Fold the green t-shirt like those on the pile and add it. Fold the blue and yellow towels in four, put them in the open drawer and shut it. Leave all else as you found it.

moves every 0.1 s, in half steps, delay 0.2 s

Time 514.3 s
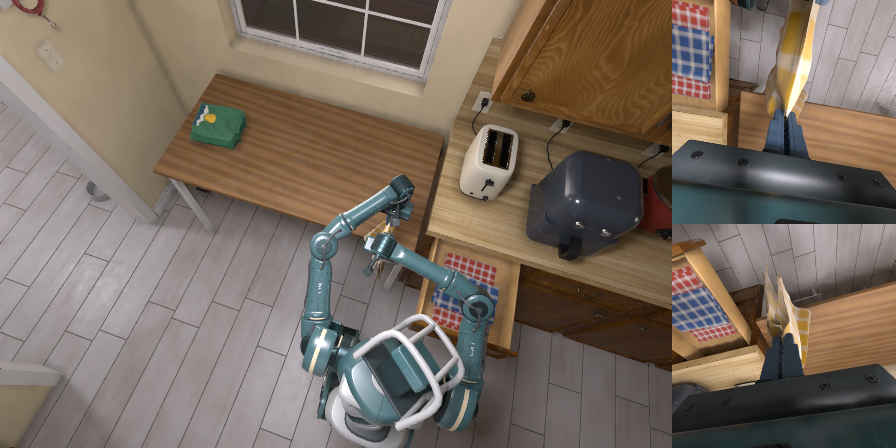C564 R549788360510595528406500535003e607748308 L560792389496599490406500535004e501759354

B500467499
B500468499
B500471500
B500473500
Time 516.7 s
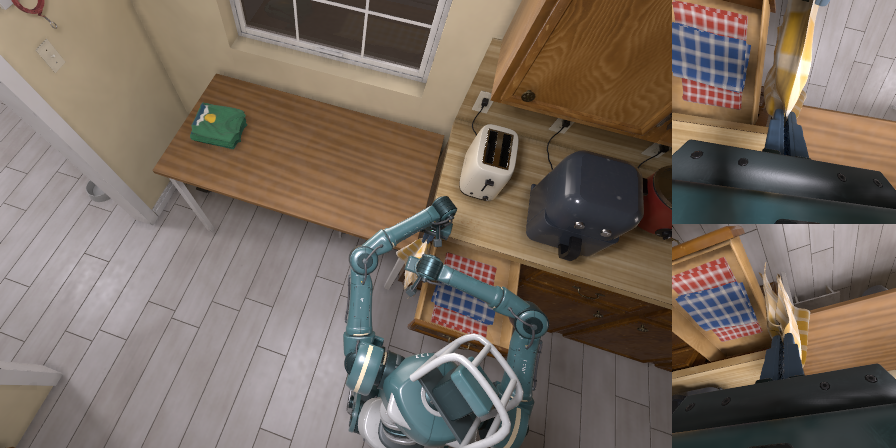C564 R579800349510595528406500535003e640751299 L589805377496599490406500535004e526764346

R501548498 L501548498
R501546498 L501548498
R499548496 L501548496
R501548496 L501548496e493512504
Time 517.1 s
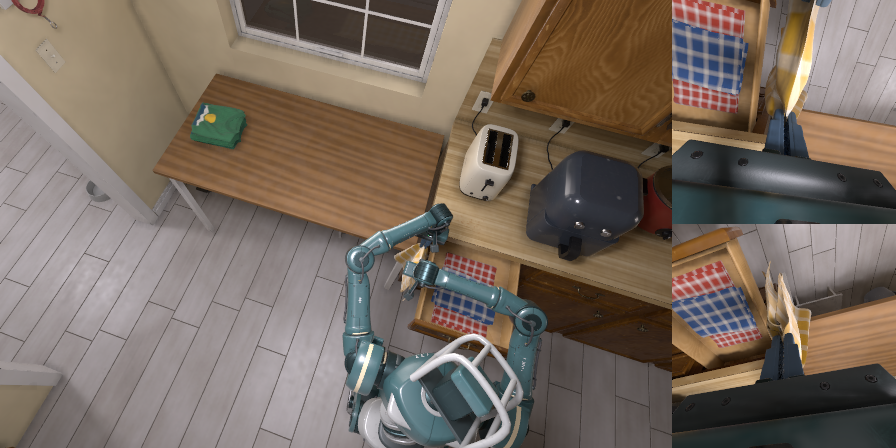C564 R579810348510595528406500535003e642755302 L590815376496599490406500535004e524768348

R501544498 L499544498
R501528498 L499526498
hold
hold
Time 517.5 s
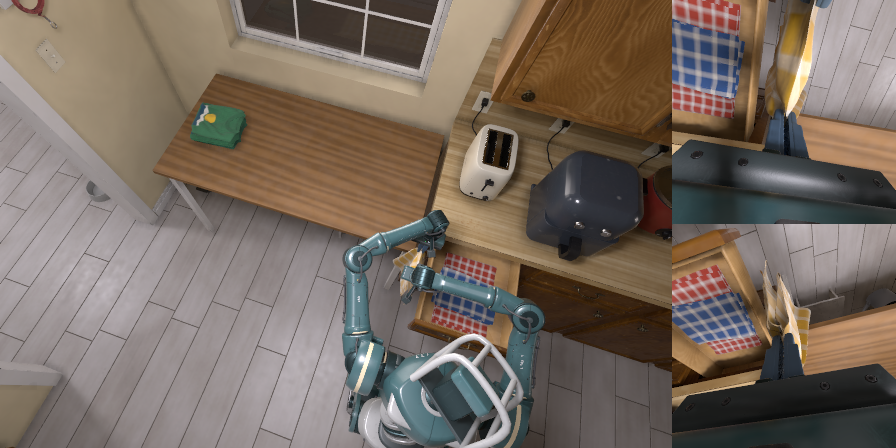C564 R579819348510595528406500535003e643758303 L589824376496599490406500535004e523771349

hold
hold
hold
hold
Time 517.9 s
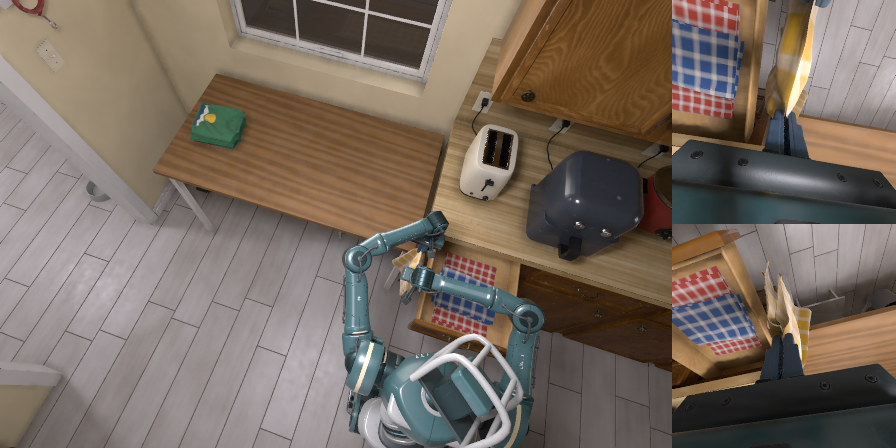C564 R579819348510595528406500535003e643758303 L590824376496599490406500535004e523771349

R499498502
hold
hold
hold
